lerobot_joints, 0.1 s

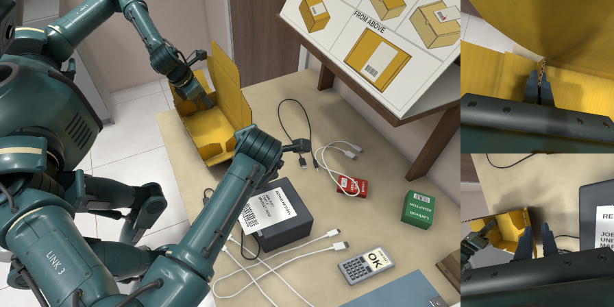R joints 100 69 -96 108 115 -61 35, 468 -218 110, 21 57 -79, 5 -82 -57, 16. L joints 105 35 -112 121 64 -73 95, 461 116 27, 47 3 -88, 5 -100 0, 2. Torso joints 262. Base. Camera 295 -613 624, 19 63 -75, 93 -37 -8
{"right_j1.pos": 100.3, "right_j2.pos": 68.6, "right_j3.pos": -95.5, "right_j4.pos": 108.0, "right_j5.pos": 115.3, "right_j6.pos": -60.8, "right_j7.pos": 35.4, "right_grip.pos": 15, "left_j1.pos": 104.9, "left_j2.pos": 35.3, "left_j3.pos": -111.7, "left_j4.pos": 121.0, "left_j5.pos": 64.3, "left_j6.pos": -72.9, "left_j7.pos": 94.9, "left_grip.pos": 2, "t1.pos": 262.2, "forward.pos": 0.0, "left.pos": 0.0, "turn_left.pos": 0.0}

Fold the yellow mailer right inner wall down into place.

{"right_j1.pos": 96.8, "right_j2.pos": 68.2, "right_j3.pos": -96.7, "right_j4.pos": 108.1, "right_j5.pos": 113.2, "right_j6.pos": -57.6, "right_j7.pos": 34.4, "right_grip.pos": 31, "left_j1.pos": 104.7, "left_j2.pos": 35.1, "left_j3.pos": -111.9, "left_j4.pos": 120.6, "left_j5.pos": 64.6, "left_j6.pos": -72.9, "left_j7.pos": 94.6, "left_grip.pos": 0, "t1.pos": 262.0, "forward.pos": 0.0, "left.pos": 0.0, "turn_left.pos": 0.0}
